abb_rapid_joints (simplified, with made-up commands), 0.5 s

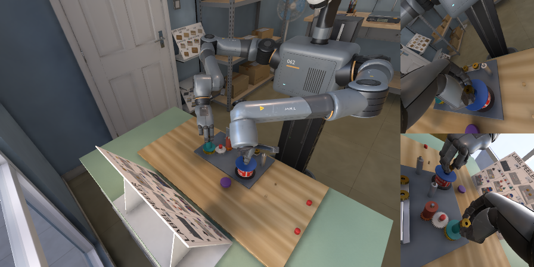R joints 68 81 -70 119 86 -45 9, 570 -172 106, 0 -1 -100, 69 73 -1, 18, tips 17 30 123, 25 65 124, 6 64 123, -13 41 57. L joints 92 31 -81 59 135 -96 -103, 572 24 109, 0 0 -100, 87 50 0, 18, tips 17 -30 123, 25 -65 125, 6 -64 124, -14 -43 56. Torso joints 606. Base. Camera 1032 287 662, -52 -57 -64, -70 71 -6
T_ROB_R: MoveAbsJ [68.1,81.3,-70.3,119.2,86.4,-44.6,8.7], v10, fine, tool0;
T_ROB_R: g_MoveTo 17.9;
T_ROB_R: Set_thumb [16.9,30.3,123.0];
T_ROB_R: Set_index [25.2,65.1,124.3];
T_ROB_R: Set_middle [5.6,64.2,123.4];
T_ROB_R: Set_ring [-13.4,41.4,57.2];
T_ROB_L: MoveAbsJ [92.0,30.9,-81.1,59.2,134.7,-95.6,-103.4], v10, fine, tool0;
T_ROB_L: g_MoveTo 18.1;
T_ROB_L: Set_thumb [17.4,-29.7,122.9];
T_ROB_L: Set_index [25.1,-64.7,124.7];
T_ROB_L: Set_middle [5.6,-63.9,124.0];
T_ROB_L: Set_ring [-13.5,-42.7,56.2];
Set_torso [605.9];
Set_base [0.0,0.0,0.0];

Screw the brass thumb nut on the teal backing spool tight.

T_ROB_R: MoveAbsJ [64.4,73.1,-69.8,126.1,47.8,-73.9,82.0], v80, fine, tool0;
T_ROB_R: g_MoveTo 3.1;
T_ROB_R: Set_thumb [19.4,50.1,116.0];
T_ROB_R: Set_index [24.2,54.1,121.3];
T_ROB_R: Set_middle [5.6,56.4,120.1];
T_ROB_R: Set_ring [-13.3,41.9,56.7];
T_ROB_L: MoveAbsJ [95.0,16.5,-83.2,46.3,123.1,-115.2,-139.9], v150, fine, tool0;
T_ROB_L: g_MoveTo 4.1;
T_ROB_L: Set_thumb [17.4,-32.0,122.4];
T_ROB_L: Set_index [25.1,-62.9,123.8];
T_ROB_L: Set_middle [5.6,-62.8,123.5];
T_ROB_L: Set_ring [-13.3,-42.0,56.5];
